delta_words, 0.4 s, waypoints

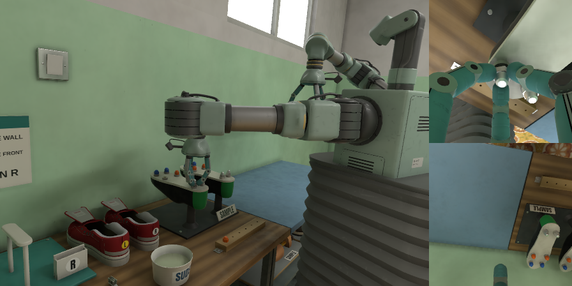R 372 40 1130, 0 100 0, -86 0 -51, 142, tips 0 -82 147, 71 41 147, -71 41 147. L -49 299 943, 0 100 -1, -48 1 88, 12, tips 0 16 147, 11 -7 146, -12 -6 146. Base. Camera 483, 1 17 99, 100 -6 0

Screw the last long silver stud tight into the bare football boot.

R right 0 L right 1 away 1 cw 65 close 12t500490495i490505495m511507494 B500500500
